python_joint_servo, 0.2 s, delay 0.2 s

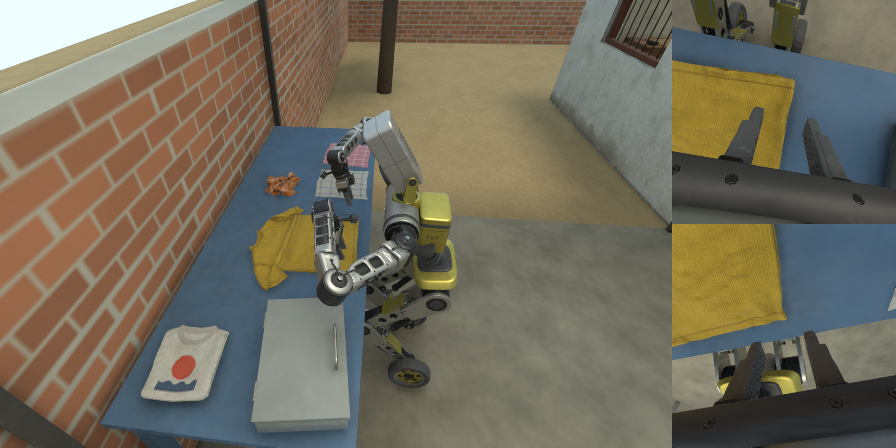R joints 124 50 -105 126 -49 90 71, 267 -162 117, -30 4 -95, 1 -100 -5, 42. L joints 104 53 -81 129 127 -100 -99, 255 165 120, -29 -6 -96, -1 100 -6, 42. Torso joints 238. Base. Camera 127 1055 1013, 13 -75 -65, -99 -15 -1
right.servo_j([2.161, 0.879, -1.835, 2.199, -0.855, 1.575, 1.232])
right.gripper.move(0.042)
left.servo_j([1.815, 0.931, -1.416, 2.245, 2.213, -1.746, -1.730])
left.gripper.move(0.042)
torso.move(0.238)
base.move(0.000, 0.000, 0.000)

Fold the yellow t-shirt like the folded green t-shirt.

right.servo_j([2.026, 0.845, -1.914, 2.281, -0.992, 1.432, 1.259])
left.servo_j([1.692, 0.996, -1.533, 2.377, 2.065, -1.619, -1.713])
